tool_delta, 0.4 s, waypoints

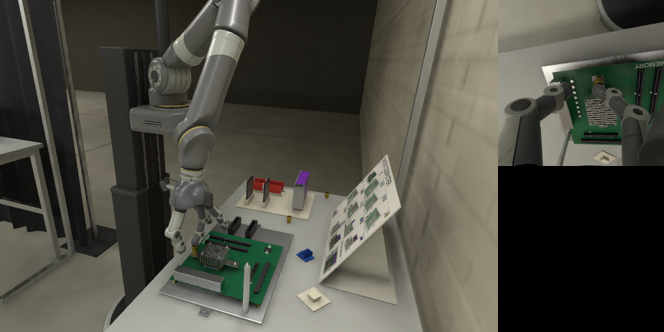R -146 470 687, -7 99 -12, 52 14 84, 30, tips 0 -26 176, 30 125 157, 0 28 179, -30 124 157. Base. Camera 566, 1 34 94, 100 -3 0

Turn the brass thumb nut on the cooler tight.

R501502497500500501509t500500500i500499501m500508502r500499501
